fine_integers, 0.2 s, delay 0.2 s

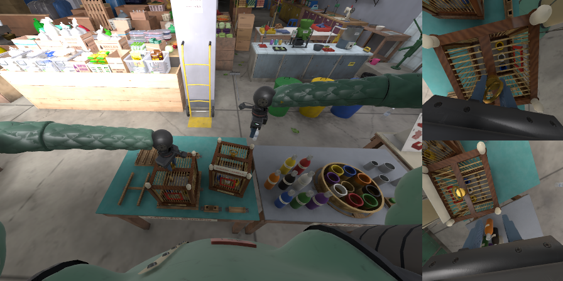R 631 -289 1152, 0 1 -100, 91 -40 0, 42. L 543 146 1042, 0 1 -100, -83 56 0, 27. Base. Head -7 49. Camera 142 -11 1685, 65 -8 -76, -12 -99 0
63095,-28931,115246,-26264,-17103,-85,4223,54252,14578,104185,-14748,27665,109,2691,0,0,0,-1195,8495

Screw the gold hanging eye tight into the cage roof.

63097,-28947,115214,-26268,-17105,-78,4223,54264,14514,104170,-1607,31312,52,0,-6,2,-3,-1169,8488
